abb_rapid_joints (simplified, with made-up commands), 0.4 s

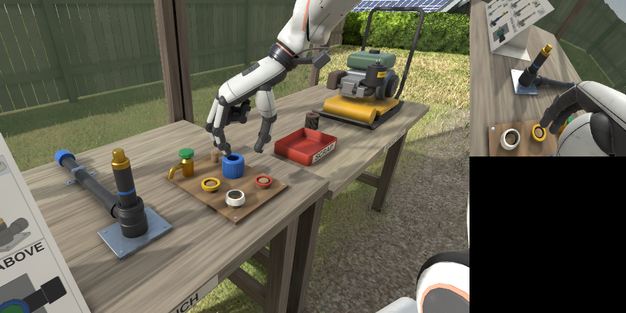R joints 17 9 108 20 78 -126, 551 -3 143, 1 1 -100, 37 93 1, 51, tips 21 30 176, 34 102 178, 9 103 178, -14 57 94, -31 55 85. Torso joints 398. Base. Camera 41 266 427, 79 -39 -48, -44 -90 0
MoveAbsJ [16.7,8.7,107.9,19.9,77.7,-125.6], v10, fine, tool0;
g_MoveTo 51.4;
Set_thumb [21.0,30.0,176.3];
Set_index [33.9,102.5,178.1];
Set_middle [8.9,102.9,177.6];
Set_ring [-13.8,56.9,93.9];
Set_little [-30.6,55.5,84.6];
Set_torso [397.6];
Set_base [0.0,0.0,0.0];

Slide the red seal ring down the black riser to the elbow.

MoveAbsJ [22.9,14.6,106.2,19.1,78.2,-133.0], v200, fine, tool0;
Set_thumb [20.9,30.2,176.3];
Set_index [33.8,102.8,177.7];
Set_middle [8.9,103.5,177.5];
Set_ring [-13.9,56.9,94.0];
Set_little [-30.3,55.6,84.3];
Set_base [-0.1,-0.1,0.0];
